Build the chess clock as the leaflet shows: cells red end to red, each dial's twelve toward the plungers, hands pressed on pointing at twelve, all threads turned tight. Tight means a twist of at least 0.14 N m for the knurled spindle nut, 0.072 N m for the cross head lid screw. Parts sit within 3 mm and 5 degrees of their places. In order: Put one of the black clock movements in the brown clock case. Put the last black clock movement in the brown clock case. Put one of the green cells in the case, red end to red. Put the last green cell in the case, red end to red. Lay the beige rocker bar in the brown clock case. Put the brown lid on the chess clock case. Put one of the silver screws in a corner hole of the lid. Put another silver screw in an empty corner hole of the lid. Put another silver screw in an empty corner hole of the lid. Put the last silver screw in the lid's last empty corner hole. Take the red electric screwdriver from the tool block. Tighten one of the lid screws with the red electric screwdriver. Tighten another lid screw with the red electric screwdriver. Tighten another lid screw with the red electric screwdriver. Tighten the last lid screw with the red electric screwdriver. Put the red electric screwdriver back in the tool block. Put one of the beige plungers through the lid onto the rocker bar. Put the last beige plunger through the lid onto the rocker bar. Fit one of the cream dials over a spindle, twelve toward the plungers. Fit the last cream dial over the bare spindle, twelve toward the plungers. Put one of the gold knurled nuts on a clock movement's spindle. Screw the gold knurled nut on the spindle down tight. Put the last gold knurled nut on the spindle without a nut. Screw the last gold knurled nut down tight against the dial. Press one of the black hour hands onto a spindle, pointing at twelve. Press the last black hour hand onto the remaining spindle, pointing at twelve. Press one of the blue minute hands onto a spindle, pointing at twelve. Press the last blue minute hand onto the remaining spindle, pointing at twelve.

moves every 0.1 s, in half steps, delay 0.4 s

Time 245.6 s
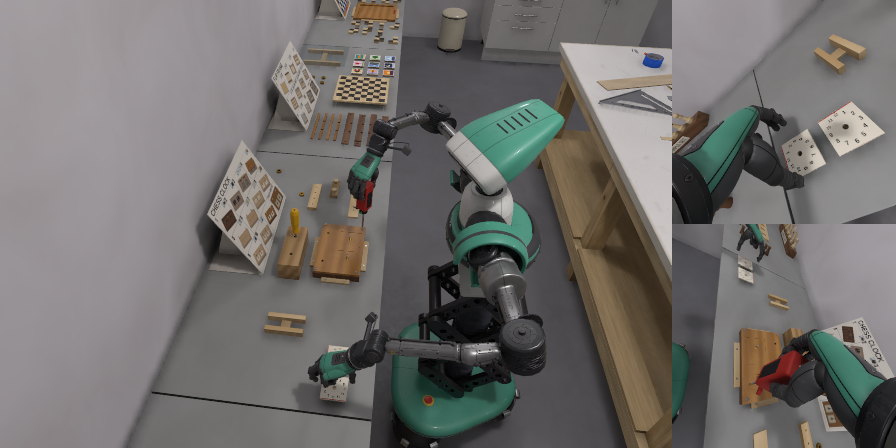C543 R525763574500600500440500420036t516521624i521571625m504572625r488569621l472568609e594738653 L500804421500600500599500488083t515503625i524404625m506404625r490460566l479461560e604731401

hold
hold
hold
hold
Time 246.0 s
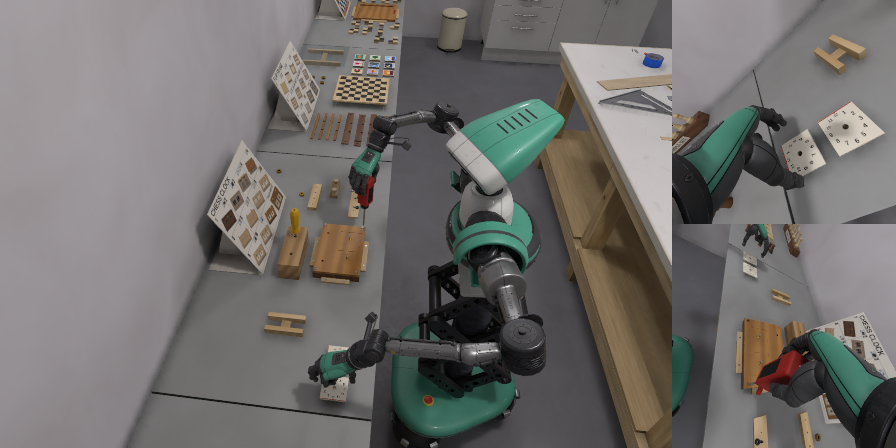C543 R526764577500600500440500420036t516521624i521571625m504572625r488569621l472568609e596739654 L500804421500600500599500488083t515503625i524404625m506404625r490460566l479461560e604731401

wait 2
Rt501537487m500488496
hold
R498500497
R494506494
R495508496
R497508499
R500504500499500503500
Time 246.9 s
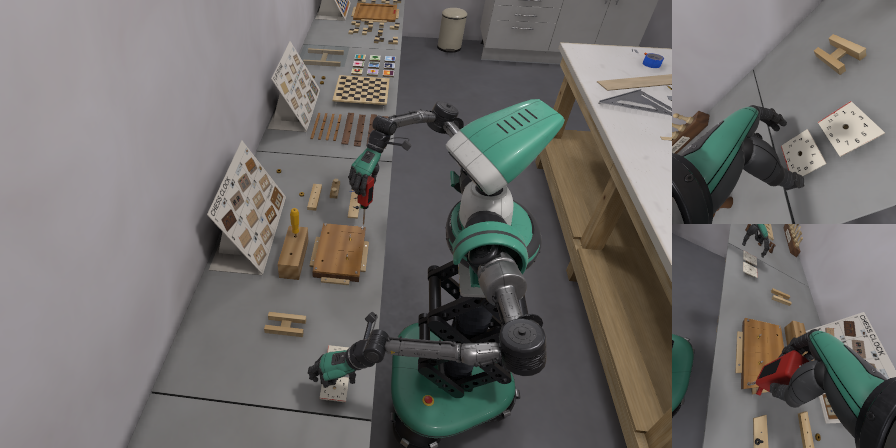C543 R525765577500600500440500420036t516521624i521571625m504572625r488570621l472568609e596739654 L500804421500600500599500488083t515503625i524404625m506404625r490460566l479461560e604731401

hold
hold
hold
hold
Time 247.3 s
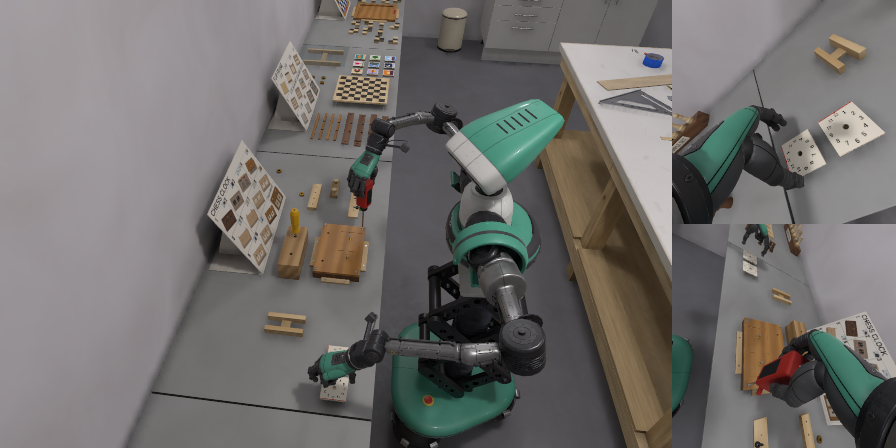C543 R525767576500600500440500420036t516521624i521571625m504572625r488570622l472568609e596739654 L500804421500600500599500488083t515503625i524404625m506404625r490460566l479461560e604731401

R500502500
R500508500
R500512500
R500514500
R501514502
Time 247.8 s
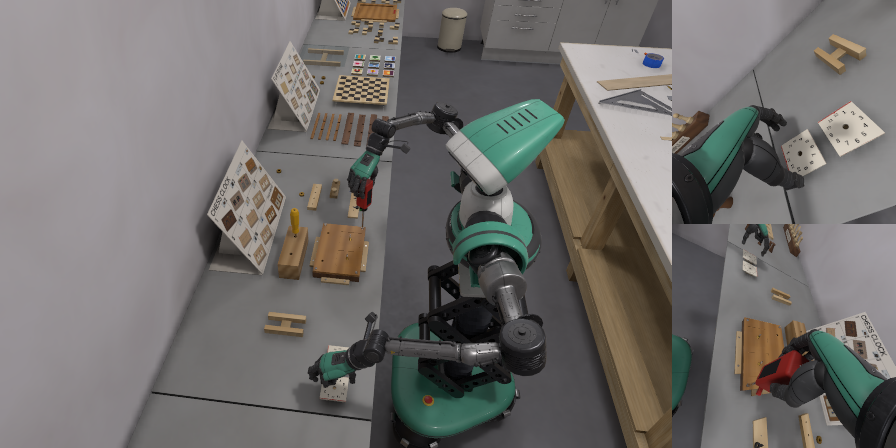C543 R525767576499600500440499420036t516521624i521571625m504572625r488570622l472568609e596739654 L500804421500600500599500488083t515503625i524404625m506404625r490460566l479461560e604731401

hold
hold
hold
hold
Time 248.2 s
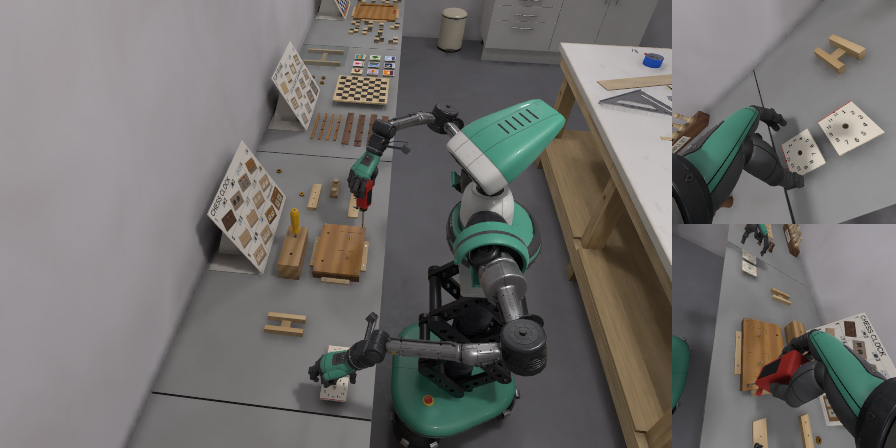C543 R525767576499600500440499420036t515521624i521571625m504572625r488570621l472568609e596739654 L500804421500600500599500488083t515503625i524404625m506404625r490460566l479461560e604731401

hold
hold
hold
hold
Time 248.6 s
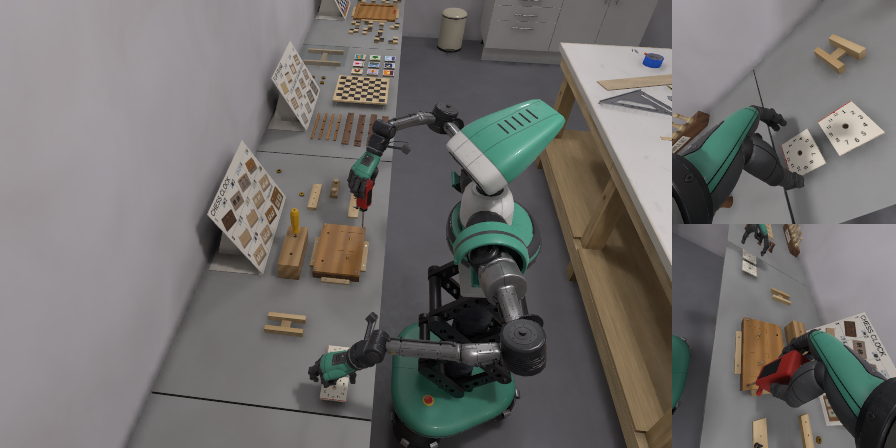C543 R525767576499600500440499420036t515521624i521571625m504572625r488570621l472568609e596740654 L500804421500600500599500488083t515503625i524404625m506404625r490460566l479461560e604731401

R500512500
R500514500
hold
hold
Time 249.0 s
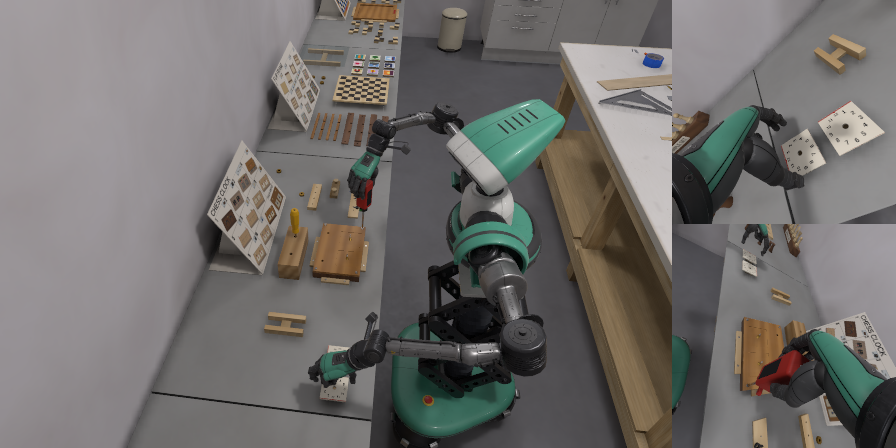C543 R525767576499600500440499420036t515521624i521571625m504572625r488570622l472568609e596740654 L500804421500600500599500488083t515503625i524404625m506404625r490460566l479461560e604731401

hold
hold
hold
hold
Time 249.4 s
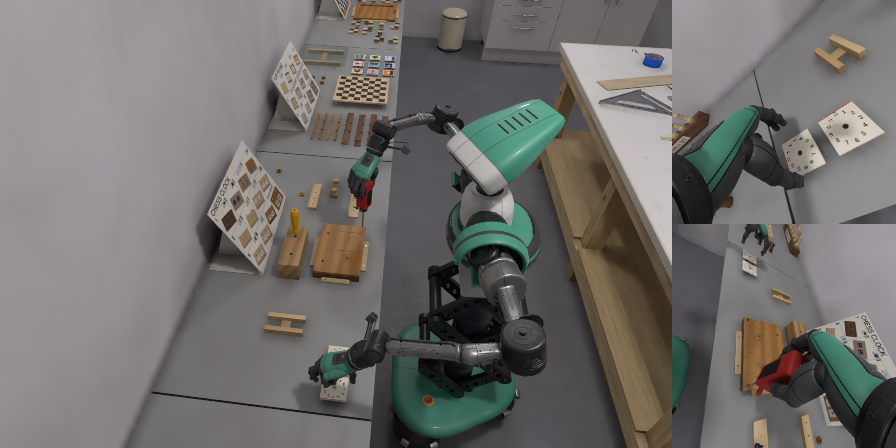C543 R525767576499600500440499420036t515521624i521571625m504572625r488570621l472568609e596740654 L500804421500600500599500488083t515503625i524404625m506404625r490460566l479461560e604731401

hold
hold
hold
R499508503
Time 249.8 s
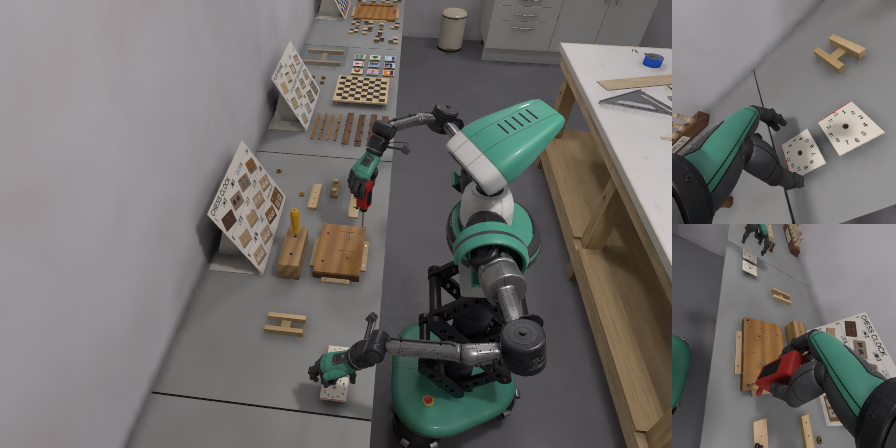C543 R525768576499600500440499420036t515521624i521571625m504572625r488570622l472568609e596740654 L500804421500600500599500488083t515503625i524404625m506404625r490460566l479461560e604731401

hold
hold
R500508500
hold
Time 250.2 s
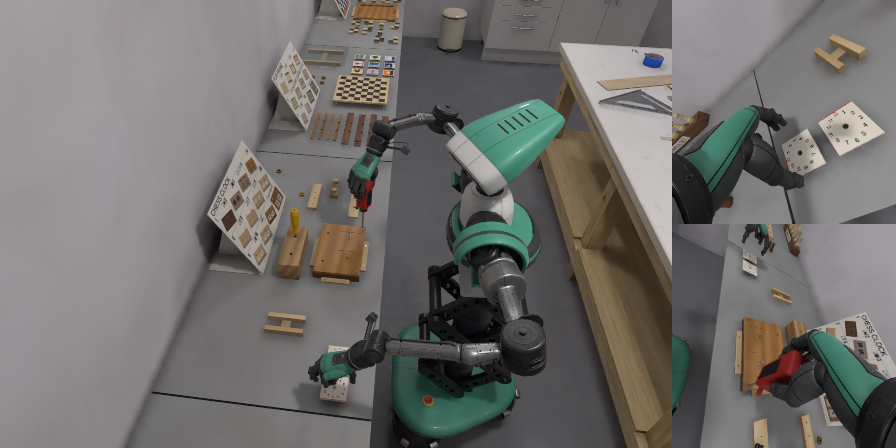C543 R525768576499600500440499420036t515521624i521571625m504572625r488570622l472568609e596740654 L500804421500600500599500488083t515503625i524404625m506404625r490460566l479461560e604731401

hold
R500508500500502500500
hold
hold
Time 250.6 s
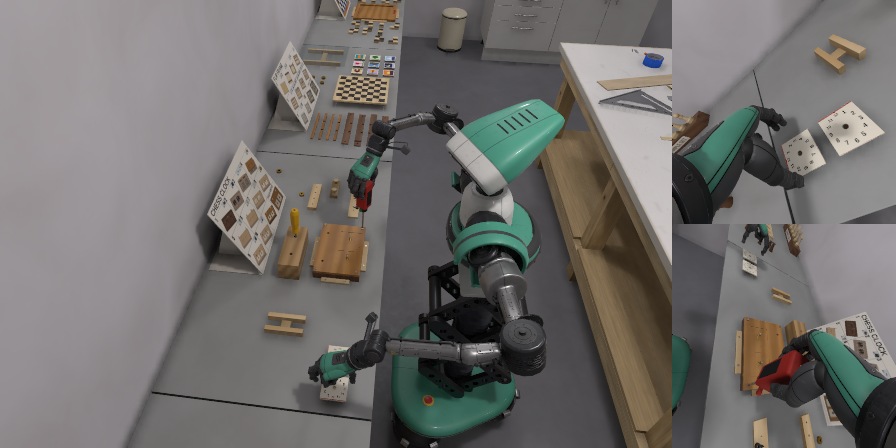C543 R525768576499600500440499420036t515521624i521571625m504572625r488570622l472568609e596740654 L500804421500600500599500488083t515503625i524404625m506404625r490460566l479461560e604731401

hold
R499508503499502498500
hold
hold
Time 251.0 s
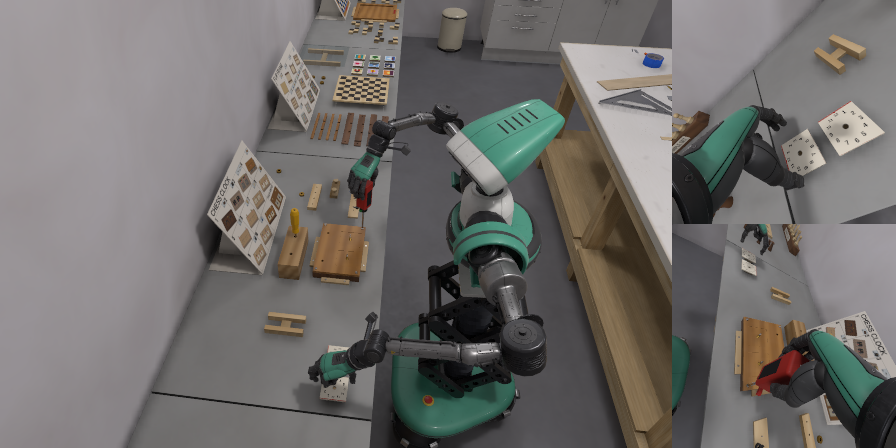C543 R525768576499600500439499420036t515521624i521571625m504572625r488570622l472568609e596740654 L500804421500600500599500488083t515503625i524404625m506404625r490460566l479461560e604731401

hold
R498498501
hold
hold
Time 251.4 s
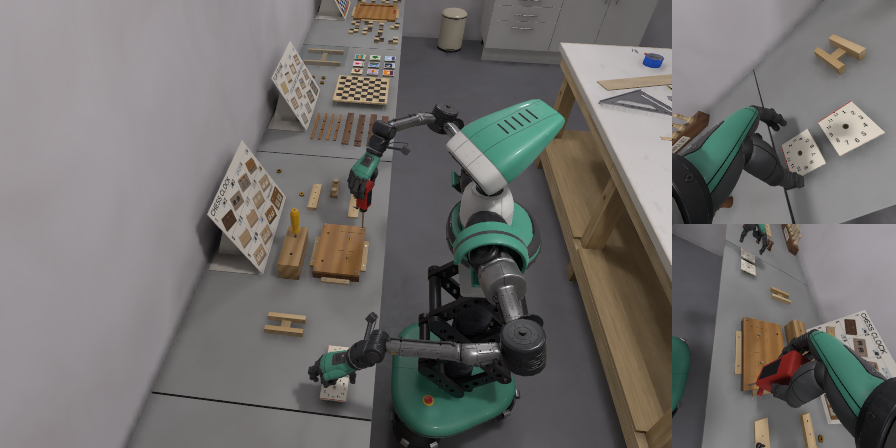C543 R525768576499600499439499421036t513521624i521571625m504572625r488571622l472568609e596740654 L500804421500600500599500488083t515503625i524404625m506404625r490460566l479461560e604731401

hold
hold
R500500500500484500500t506537487
R501500502500472500500
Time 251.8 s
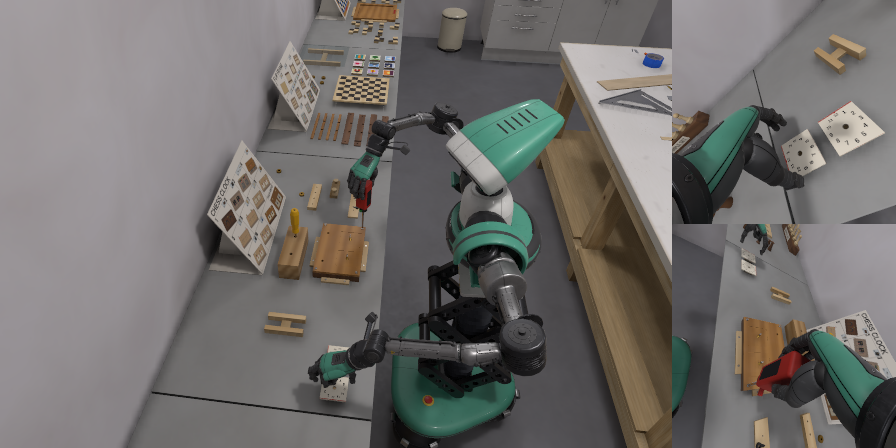C543 R524768576500600500439500421036t512521624i521571625m504572625r488571622l472568609e596740654 L500804421500600500599500488083t515503625i524404625m506404625r490460566l479461560e604731401

R500498500500478500500
R500496500
R500494500
R502490499
R502490499
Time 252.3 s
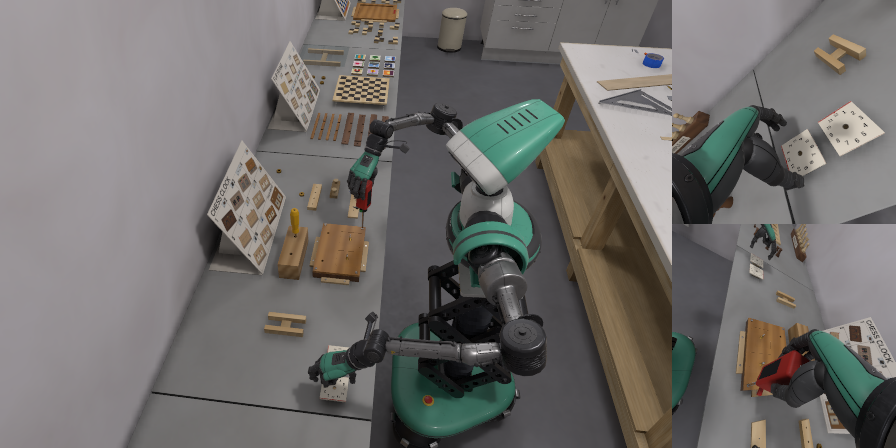C543 R525768577500600500450500413036t515521624i521571625m504572625r488570622l472568609e595740653 L500804421500600500599500488083t515503625i524404625m506404625r490460566l479461560e604731401

hold
hold
hold
R494480501
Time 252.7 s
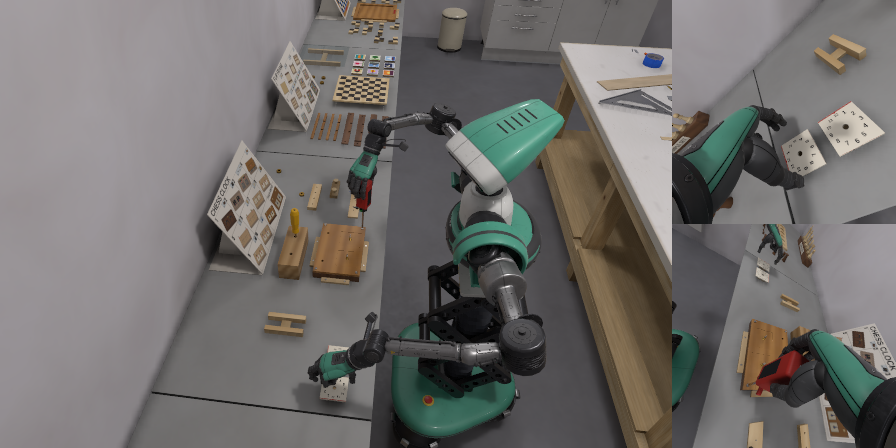C543 R525767576500600500450500413036t515521624i521571625m504572625r488570622l472568609e594740653 L500804421500600500599500488083t515503625i524404625m506404625r490460566l479461560e604731401

R482464502500504500500
R454462505501522502500
R423474508501544502500
R406488511500560500500
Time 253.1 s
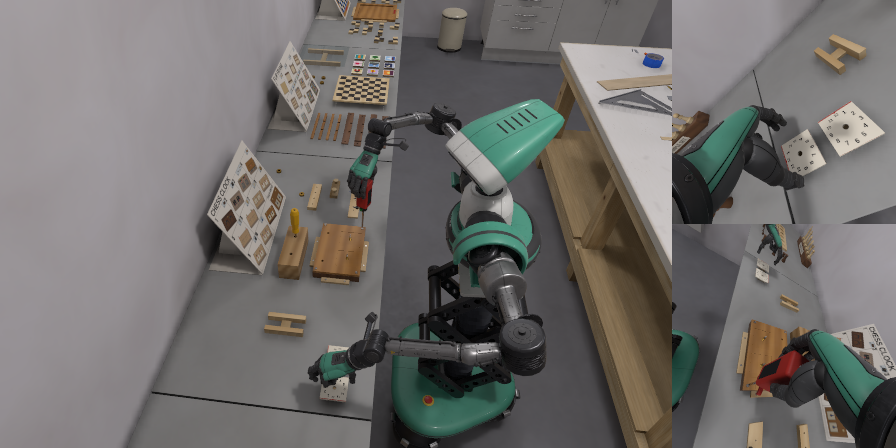C543 R524766577500600500450500413036t515521624i521571625m504572625r488570622l472568609e594740653 L500804421500600500599500488083t515503625i524404625m506404625r490460566l479461560e604731401

R403498510500566500500e454486479
R407508510501562502500
R414510508502552503500
R434514507501532502500
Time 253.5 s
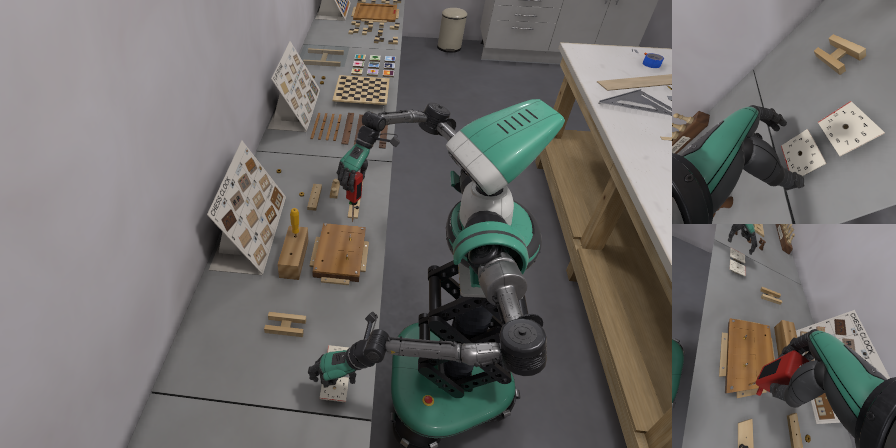C543 R508760578500600500425500434036t515521624i521571625m504572625r488570622l472568609e585738650 L500804421500600500599500488083t515503625i524404625m506404625r490460566l479461560e604731401

R456514506499514503500
R479510504
hold
hold
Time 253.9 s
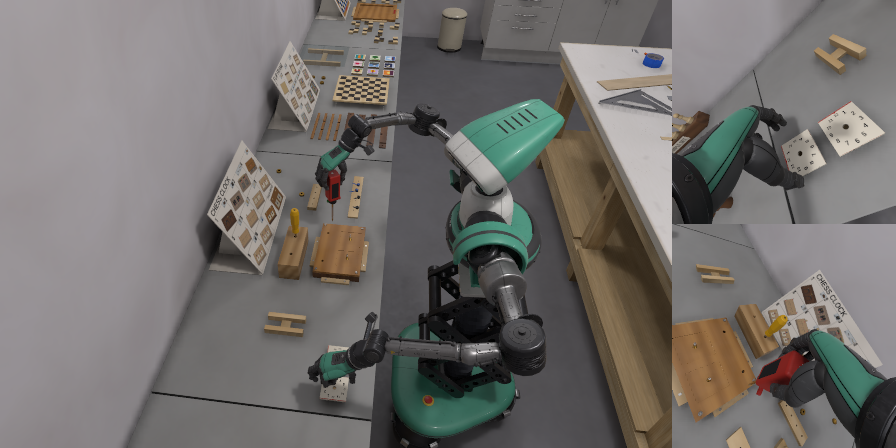C543 R492763580501600500409500459036t515521624i521571625m504572625r488570622l472568609e576737645 L500804421500600500599500488083t515503625i524404625m506404625r490460566l479461560e604731401

hold
hold
hold
hold
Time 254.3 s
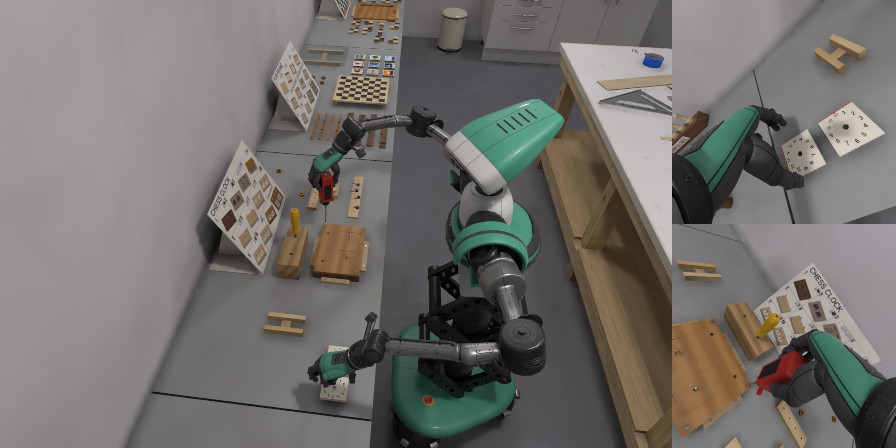C543 R490764580500600499408499460036t515521624i521571625m504572625r488570622l472568609e575737644 L500804421500600500599500488083t515503625i524404625m506404625r490460566l479461560e604731401

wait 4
R497502499501500497500
R496508498
R496510498
R499508498
hold
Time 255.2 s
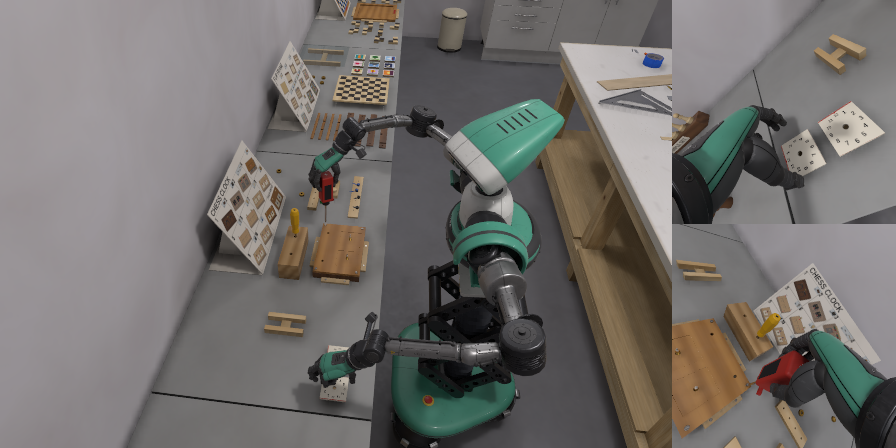C543 R490764580499600500408499460036t515521624i521571625m504572625r488570622l472568609e575737644 L500804421500600500599500488083t515503625i524404625m506404625r490460566l479461560e604731401

hold
R501498502
hold
hold
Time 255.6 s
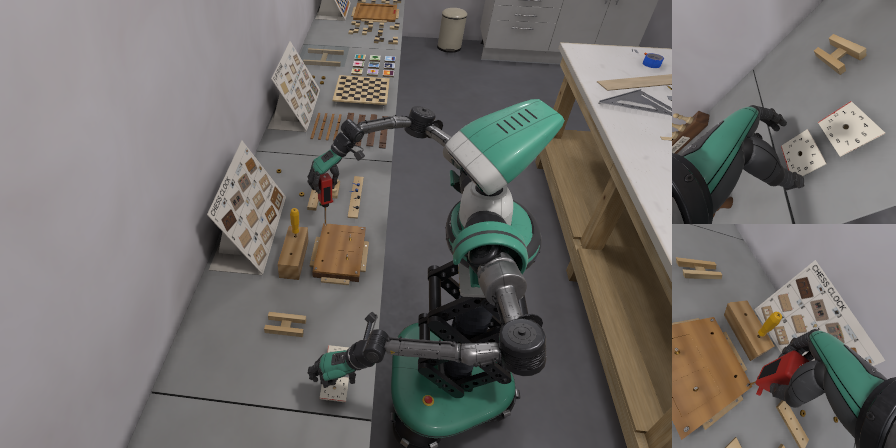C543 R489766580501600500408501460036t515521624i521571625m504572625r488570622l472568609e574738644 L500804421500600500599500488083t515503625i524404625m506404625r490460566l479461560e604731401

hold
R500500500
R500506500
R502510499
R503512501
R501514502
hold
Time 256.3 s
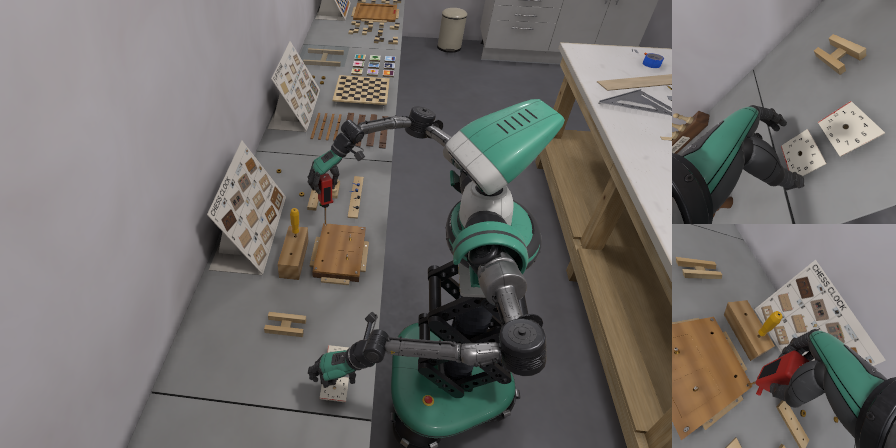C543 R489767580500600500408500460036t516521624i521571625m504572625r488570622l472568609e574738644 L500804421500600500599500488083t515503625i524404625m506404625r490460566l479461560e604731401

R498516501
hold
hold
hold
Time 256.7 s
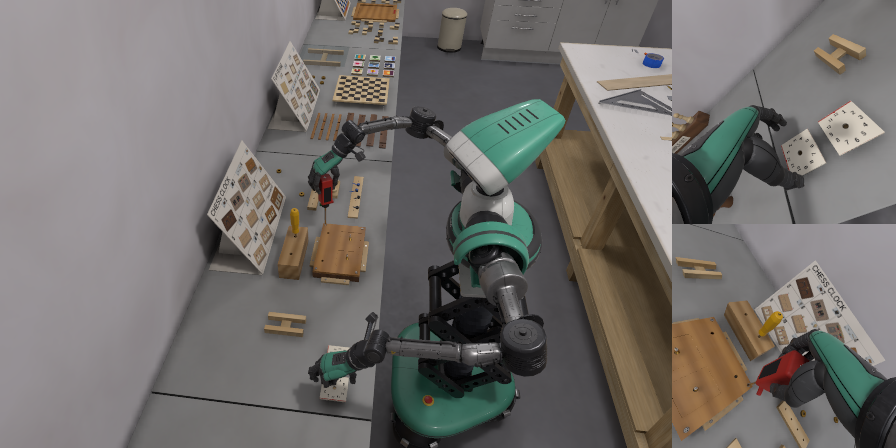C543 R490767580500600500408500460036t516521624i521571625m504572625r488570621l472568609e574738644 L500804421500600500599500488083t515503625i524404625m506404625r490460566l479461560e604731401

hold
R501516502
hold
hold
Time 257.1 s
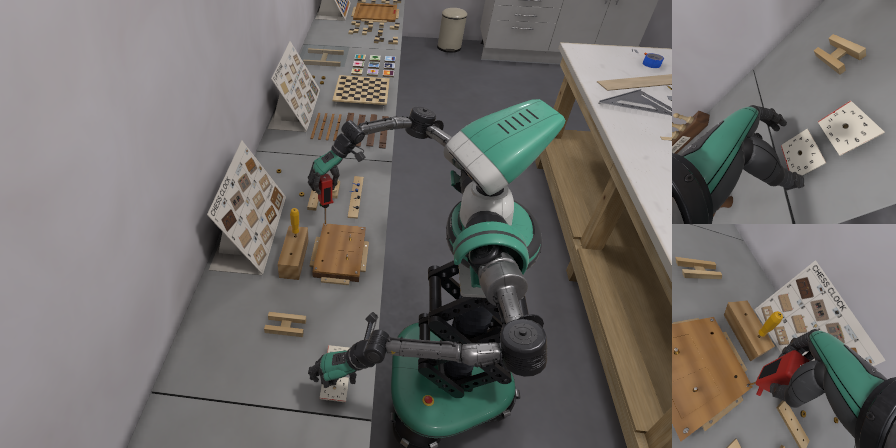C543 R490767580500600500408500460036t515521624i521571625m504572625r488570621l472568609e574738644 L500804421500600500599500488083t515503625i524404625m506404625r490460566l479461560e604731401

hold
Ri499478493m501489497
hold
hold
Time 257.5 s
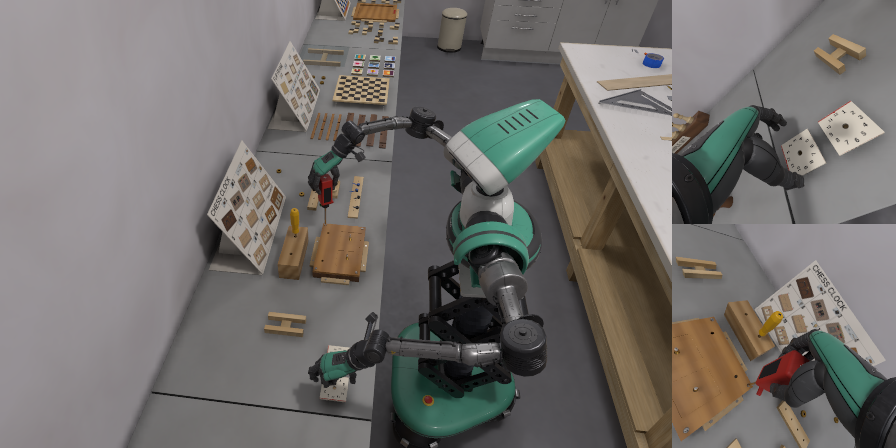C543 R490767580500600500408500460036t515521624i521571625m504572625r488570621l472568609e574739644 L500804421500600500599500488083t515503625i524404625m506404625r490460566l479461560e604731401

R499516503
hold
hold
hold
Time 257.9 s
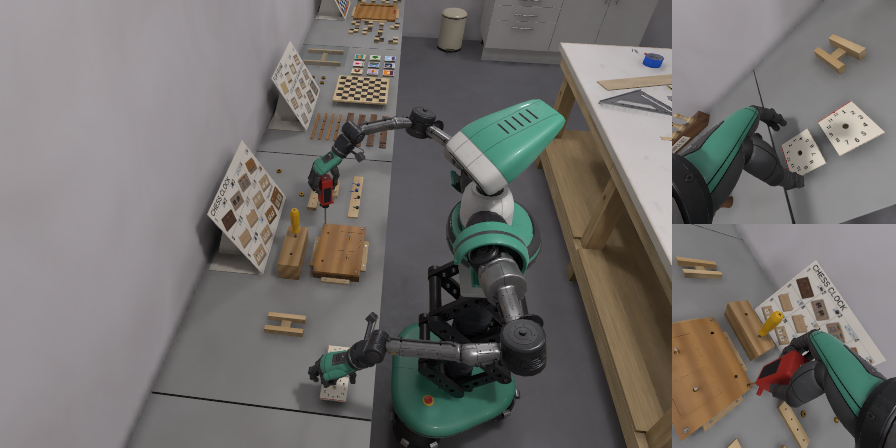C543 R490767580500600500408500460036t515521624i520571625m505572625r488570621l472568609e574739644 L500804421500600500599500488083t515503625i524404625m506404625r490460566l479461560e604731401

hold
hold
hold
R500512500
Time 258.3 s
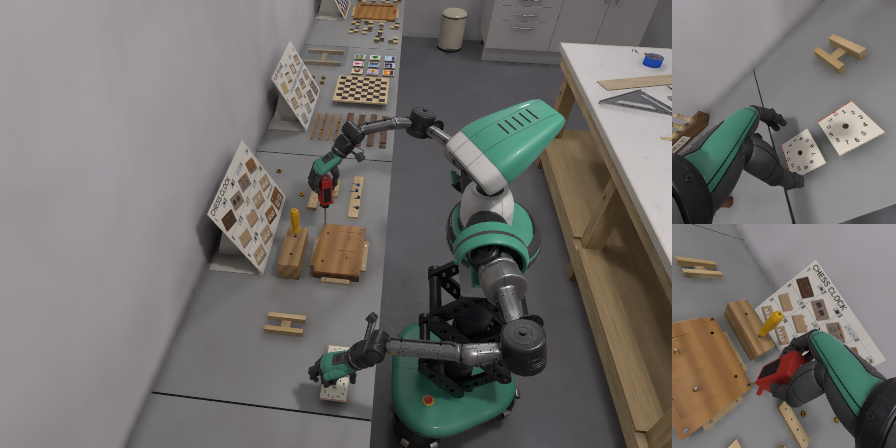C543 R490767580500600500408500460036t515521624i520571625m505572625r488570621l472568609e574739644 L500804421500600500599500488083t515503625i524404625m506404625r490460566l479461560e604731401

R500510500
R501510502501502497500
hold
R500508500
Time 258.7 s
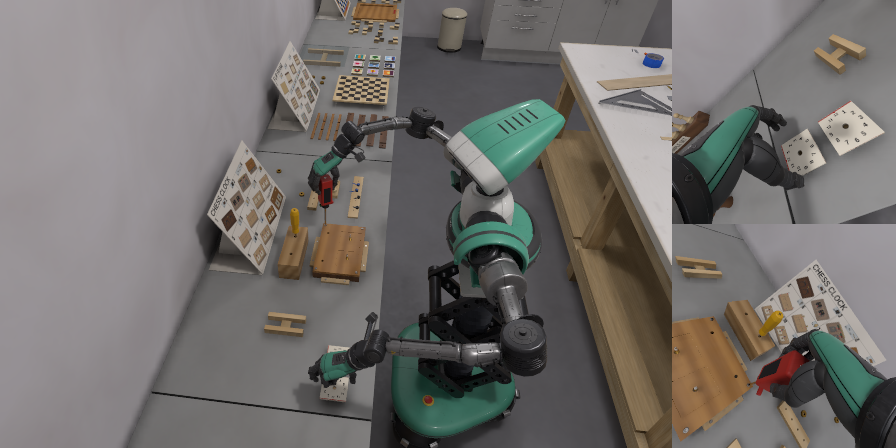C543 R490767580500600500408500460036t515521624i520571625m505572625r488570621l472568609e574739644 L500804421500600500599500488083t515503625i524404625m506404625r490460566l479461560e604731401

R500508500
hold
R501510502500502500500
hold
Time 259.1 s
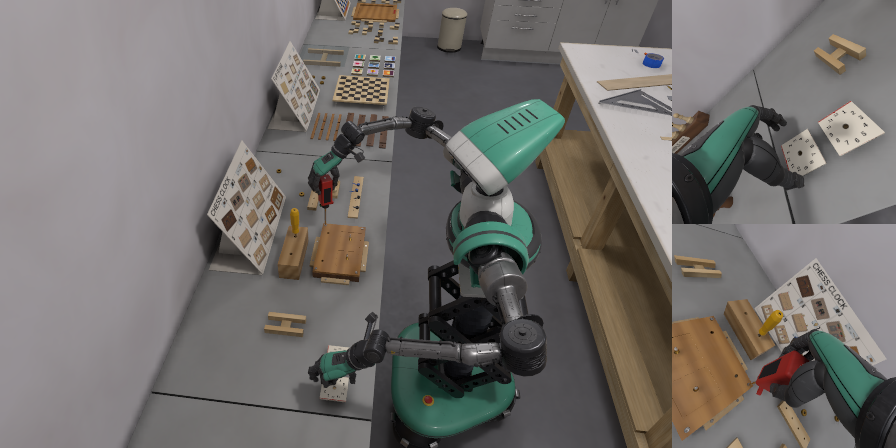C543 R490768580501600500408500461036t515521624i520571625m505572625r488570621l472568609e574739644 L500804421500600500599500488083t515503625i524404625m506404625r490460566l479461560e604731401

hold
hold
hold
hold
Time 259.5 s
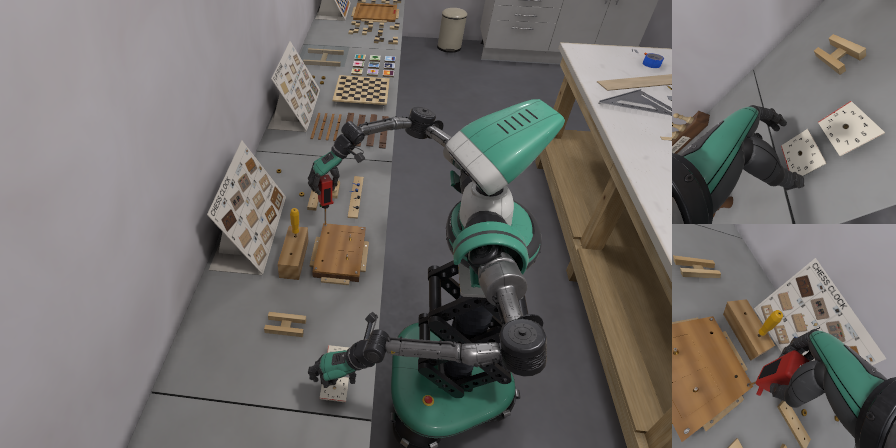C543 R490768580500600500408500461036t515521624i520571625m505572625r488570621l472568609e574739644 L500804421500600500599500488083t515503625i524404625m506404625r490460566l479461560e604731401

R500508500501502497500
hold
R500498500500500500500
hold
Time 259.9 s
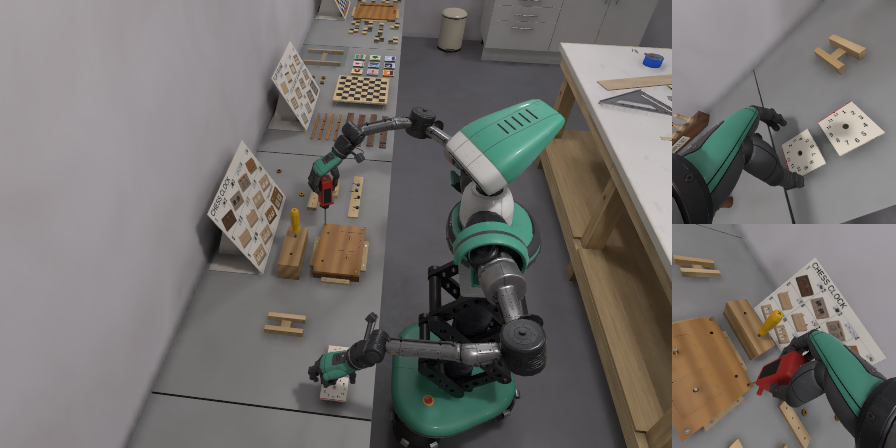C543 R490768580500600500408500461036t515520624i520571625m505572625r488570621l472568609e574739644 L500804421500600500599500488083t515503625i524404625m506404625r490460566l479461560e604731401

hold
hold
hold
R500498500500492500500
